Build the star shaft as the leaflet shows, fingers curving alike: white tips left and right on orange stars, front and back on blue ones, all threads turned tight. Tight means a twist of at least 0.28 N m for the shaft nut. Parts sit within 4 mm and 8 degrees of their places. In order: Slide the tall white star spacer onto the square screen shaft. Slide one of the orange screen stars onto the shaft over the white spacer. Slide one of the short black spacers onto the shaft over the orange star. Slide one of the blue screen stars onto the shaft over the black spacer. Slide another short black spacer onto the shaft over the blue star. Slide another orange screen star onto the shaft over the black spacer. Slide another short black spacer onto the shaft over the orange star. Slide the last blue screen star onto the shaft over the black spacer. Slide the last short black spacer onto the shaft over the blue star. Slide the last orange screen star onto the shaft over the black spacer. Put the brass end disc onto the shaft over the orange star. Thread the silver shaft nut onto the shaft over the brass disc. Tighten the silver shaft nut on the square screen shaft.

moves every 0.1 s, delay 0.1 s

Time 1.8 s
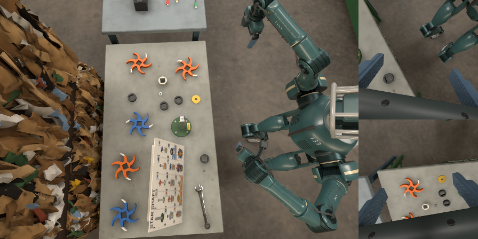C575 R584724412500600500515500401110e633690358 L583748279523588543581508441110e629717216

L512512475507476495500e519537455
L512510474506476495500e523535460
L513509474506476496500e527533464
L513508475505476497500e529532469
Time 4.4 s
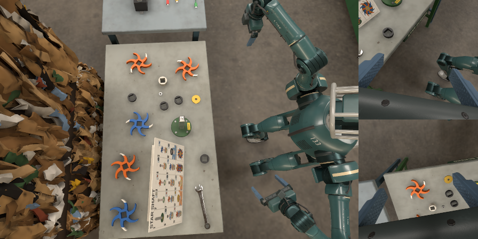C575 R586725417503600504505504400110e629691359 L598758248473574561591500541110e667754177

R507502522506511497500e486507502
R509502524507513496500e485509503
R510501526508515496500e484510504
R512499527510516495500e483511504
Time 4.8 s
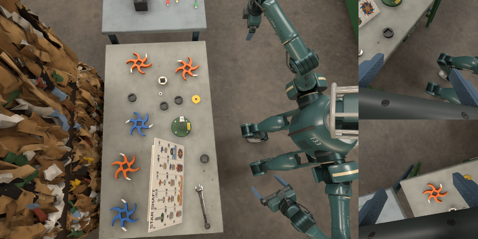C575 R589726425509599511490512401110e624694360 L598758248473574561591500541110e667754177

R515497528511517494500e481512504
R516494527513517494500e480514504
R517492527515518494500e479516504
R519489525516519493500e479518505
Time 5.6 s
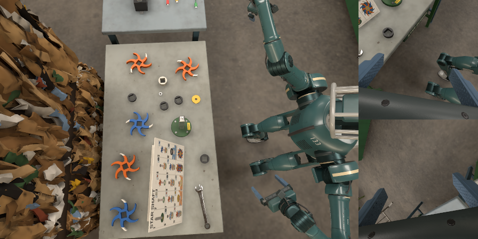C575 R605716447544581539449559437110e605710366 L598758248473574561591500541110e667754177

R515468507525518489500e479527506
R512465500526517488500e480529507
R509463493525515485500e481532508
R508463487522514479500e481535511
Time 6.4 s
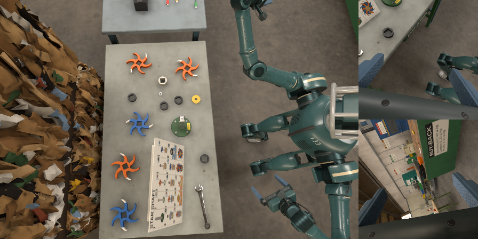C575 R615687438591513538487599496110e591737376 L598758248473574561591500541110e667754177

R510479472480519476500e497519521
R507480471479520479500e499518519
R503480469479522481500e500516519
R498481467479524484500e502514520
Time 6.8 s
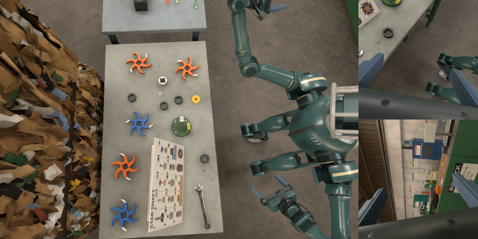C575 R618679427599491514513594470110e590744383 L598758248473574561591500541110e667754177

R494481465479526486500e503513521
R489483463480527488500e503512520
R484485461481529491500e504510519
R478488460482531493500e505511518
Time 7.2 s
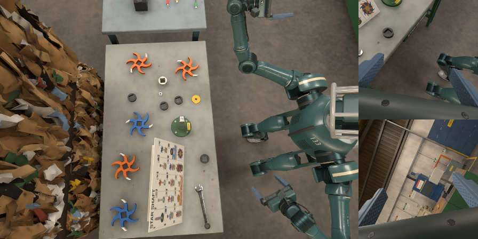C575 R614671412594471483513576437110e591749391 L598758248473574561591500541110e667754177

R473492460484532495500e506511520
R468497460486532498500e507510521
R465502461488533501500e507509519
R462508463491534504500e508510517
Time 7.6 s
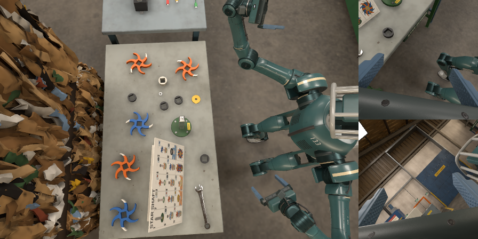C575 R602667395577458452482558421110e594754399 L598758248473574561591500541110e667753177

R459514464494533507500e510509518
R458520466497532509500e509507518
R458526468501531511500e510507517
R459532470504529514500e509504516
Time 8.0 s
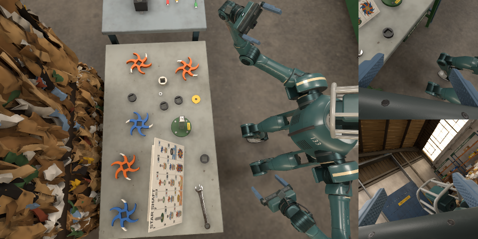C575 R582675378547459421436546438110e599758408 L598758248473574561591500541110e667753177

R460538472508526516500e509504513
R462544474511522516500e508503512
R465549476515519517500e509502511
R470554478518515518500e508501510
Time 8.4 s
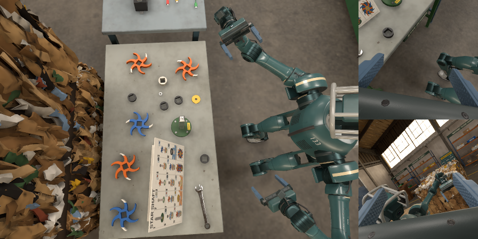C575 R566690367525476406412535468110e602759412 L598758248473574561591500541110e667754177

R475558482521511517500e508500509
R480558487522506515500e507496508
R484556492521503513500e504497506
R488553496520501512500e504498505
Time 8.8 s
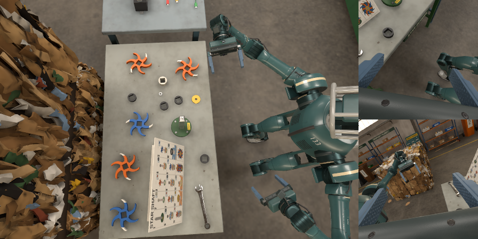C575 R555715360511510401402517491110e605759416 L598758248473574561591500541110e667754177

R492549499520499510500e504496505
R495544502518497508500e503498503
R496540505516497506500e503498503
R497537506514497505500e503498504
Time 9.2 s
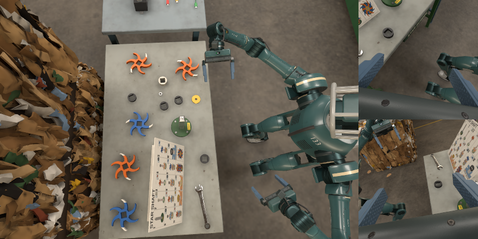C575 R551739360509542410400504492110e607759418 L598758248473574561591500541110e667754177

R499531507512496504500e503498503
R500527507511496503500e502498502
R500522507509497503500e501499502
R500517506507497502500e501499501
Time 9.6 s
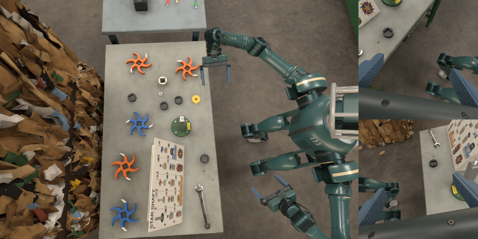C575 R550751363510557418401501488110e608758419 L598758248473574561591500541110e667754177

R500514505505498501500e501500501
R500510504504498501500e502500501
R501504502
R500501501501500500500
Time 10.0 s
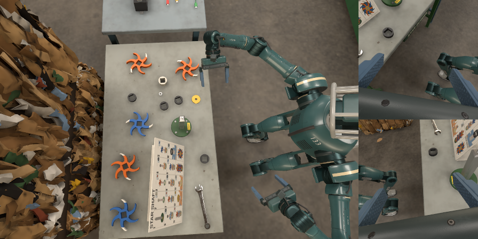C575 R550757365512564424401500484110e608758420 L598758248473574561591500541110e667754177

R500500500
hold
hold
B501500500
B507497498
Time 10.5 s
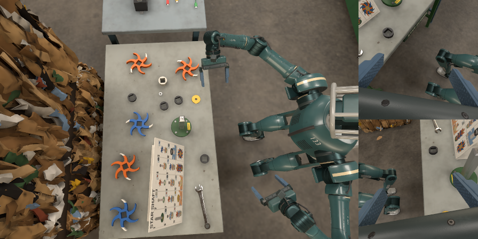C575 R550757365512564424401500484110e608758420 L598758248473574561591500541110e667754177

B517492495
B528487491
B538482488
B547478485
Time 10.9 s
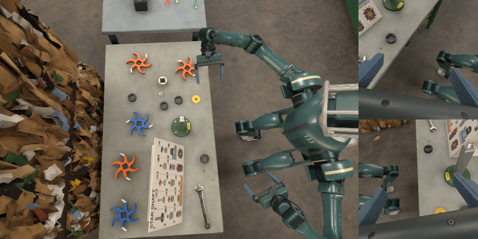C575 R540757372510564424401500487110e599758425 L585758253474574562592500539110e652754180

B553475484
B557474483
B558473482
B557474482
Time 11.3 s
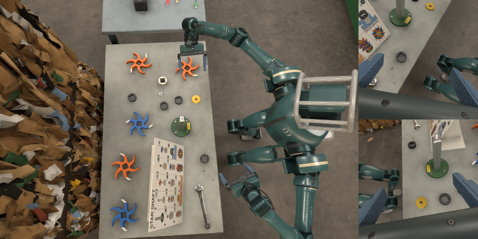C575 R521757385507564424400500491110e585758433 L560758264477574563594500534110e628754187

B554475483
B548478485
B540481487
B531486490
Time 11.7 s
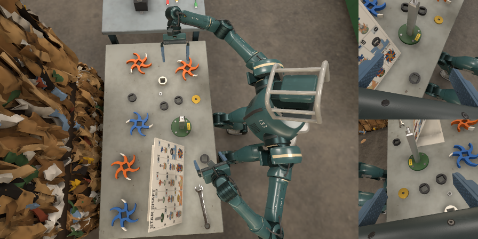C575 R500757400503564423400500496110e566758446 L534758278480575564596500530110e597754198

B521491494
B509496497
hold
hold
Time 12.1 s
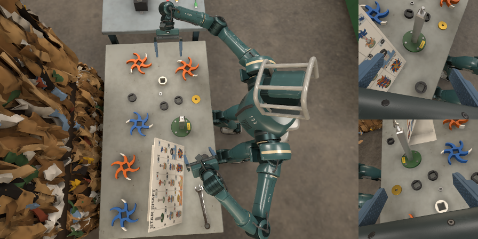C575 R494757405502564423400500498110e559758451 L525758282482575564596500528110e584754202

hold
hold
hold
hold
R497511500500502500462 L502510500500500500462
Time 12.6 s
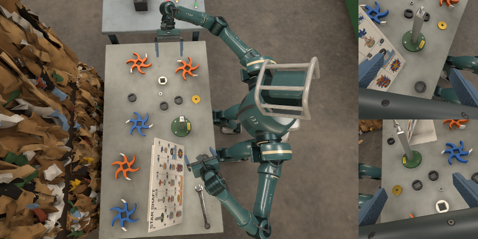C575 R494757405502564423400500498110e559758451 L526758282481574564596500528110e584754202

R494524499500505500500 L505522500
R492537499499508500500 L508535500
R490544499499510500500 L509542500
R489549500499512500500 L510545500
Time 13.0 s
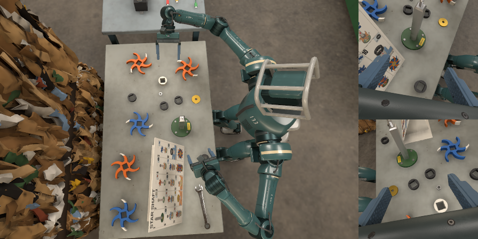C575 R492766404497564423400500504091e562762453 L528766282481574564596500528087e589756201

R489549499499513501500 L510545500
R489549499499514501500 L511545500
R489549499498514500500 L511545500
R488549500498513500500 L510545500
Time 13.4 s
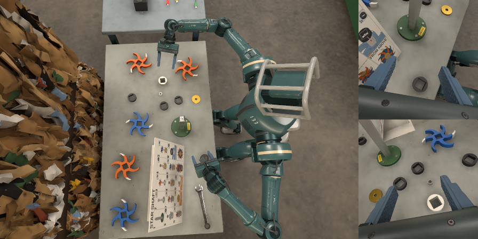C575 R487788404482562424403499523072e570770458 L532786282481574564596500528072e598760199

R488548500499513501500 L510545500
R490544500500512501500 L510545500
R491540499500509500500e504508500 L511545500
R492531499499506500500 L510541500
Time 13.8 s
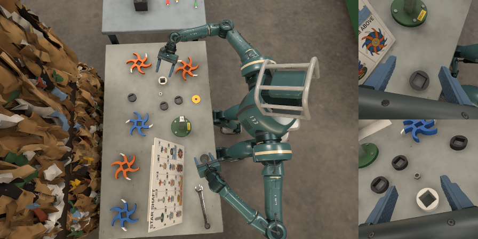C575 R483808404467561428409499541072e574775459 L536806282481574564596500528072e604762198

R494522500499505501500 L510536500
R497511500 L508528500
L506520500
L503510500
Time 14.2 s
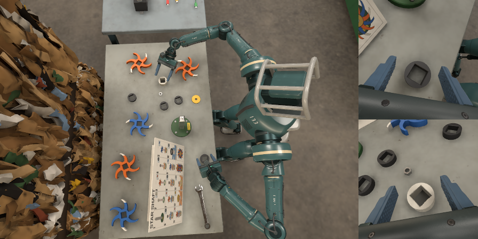C575 R480818404461560430412499547072e574778458 L540823282481574564596500528072e605763198

hold
hold
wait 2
R501505499501500499500
R502512497
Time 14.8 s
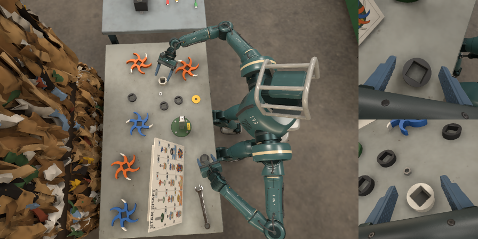C575 R480818404461560430412499547072e574778458 L541824282481574564596500528072e605763198

R502521497
R501527500
R500524501
R500515500
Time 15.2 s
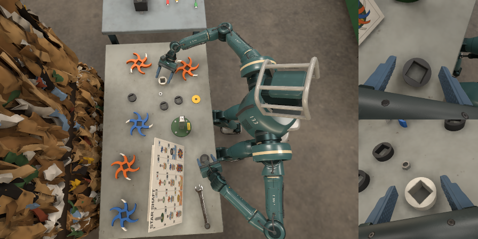C575 R481828403462561430412499547072e574782457 L541824282481574564596500528072e605763198

R500507500
hold
hold
R500499500500500500460
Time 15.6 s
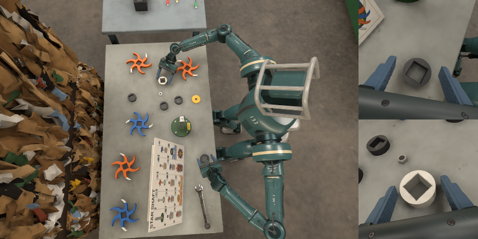C575 R481831403462561430412499547072e574782457 L541824282481574564596500528072e605763198

R500499500500500500460
R500500500500500500460
R500500500500500500460
R500500500500500500490
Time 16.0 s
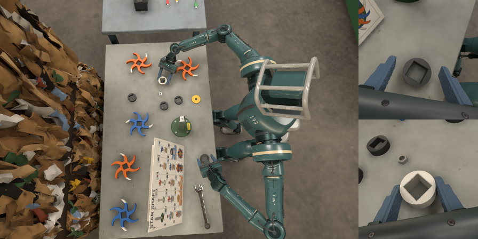C575 R481830403462561430412499547053e574782457 L541824282481574564596500528072e605763198

R500500500500500500490
R500500500500500500490
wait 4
R501489498
R502477496
R504466490
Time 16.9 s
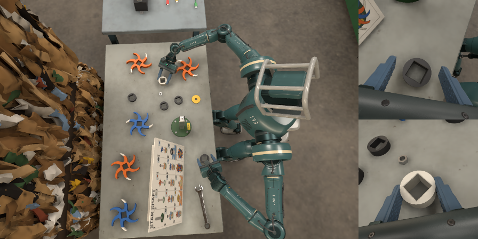C575 R481827403462561430412499547052e574780457 L541824282481574564596500528072e605763198

R507460483
R510458478500501500500
R511459475
R512461473500501500500
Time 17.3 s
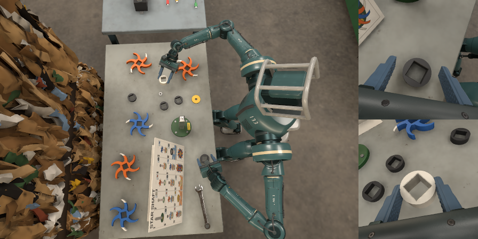C575 R484810395461561431412499548052e576774460 L541824282481574564596500528072e605763198

R513463471
R513465469500501500500
R514467468e493490498
R515469466499501500500e491488497
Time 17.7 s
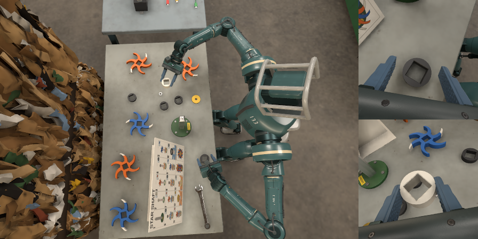C575 R489796384460561432413499550052e575771460 L541824282481574564596500528072e605763198

R515470464499502500500e487491494
R516473463e485493492
R516475462
R517477461500501500500
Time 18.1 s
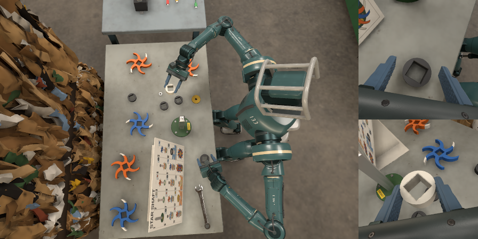C575 R496782366458560432414499552052e567766456 L541824282481574564596500528072e605763198

R518480459500502500500
R518483458
R518487458499501500500
R517492460
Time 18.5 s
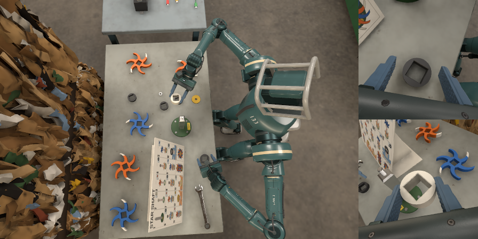C575 R503774348457560433415499553052e556763448 L541824282481574564596500528072e605763198

R516496465
R513498472500501500500e483494483
R509500480
R504500489
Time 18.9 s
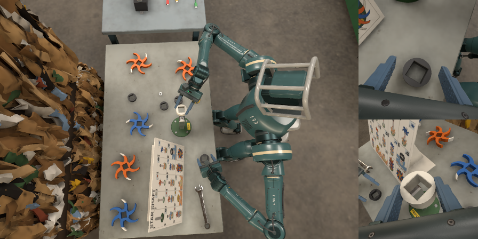C575 R508772335456560433416499554052e549762442 L541824282481574564596500528072e605763198

R501500497
hold
hold
hold
R499499496499501501500
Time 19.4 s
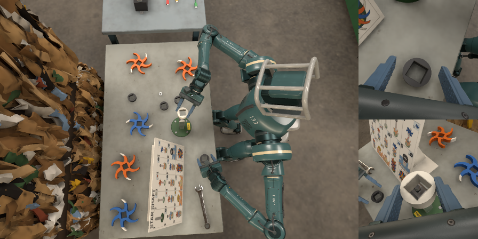C575 R509772332456560433416499554052e547761440 L541824282481574564596500528072e605763198

R498500492498502501500
R498505490498502501500
R499509492
R500512495499501501500
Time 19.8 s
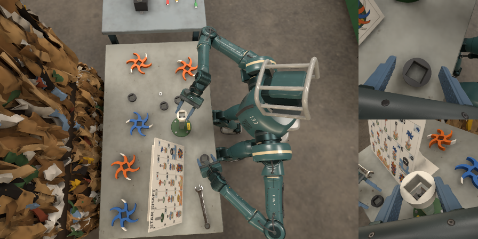C575 R508774329454558433417499556052e546762438 L541824282481574564596500528072e605763198

R500514498
R499514500
R499514501
R500518501
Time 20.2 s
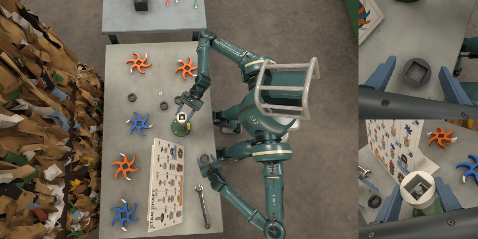C575 R508779328453557433418499557052e546766437 L541824282481574564596500528072e605763198

R500525500
R499533499
R499535500e505516502
R499538500
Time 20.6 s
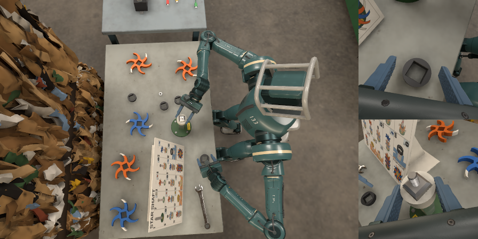C575 R508791328453557433418499557052e547772438 L541824282481574564596500528072e605763198

R499538500
R499540500
R499539501
R499538500e506518499
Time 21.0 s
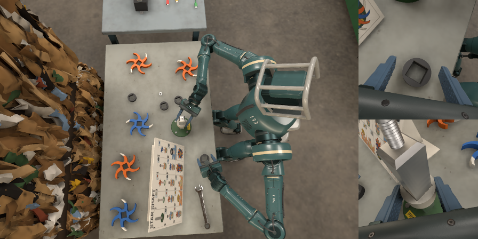C575 R509807328453557432418499557052e550780439 L541824282481574564596500528072e605763198

R499537500
R499532500
R499527500
R499518501
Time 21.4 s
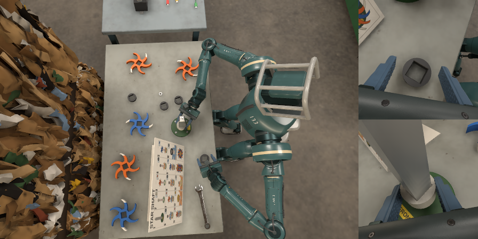C575 R509824328453557432417499556052e554790438 L541824282481574564596500528072e605763198

R499512500501500500514
R499506500
hold
hold
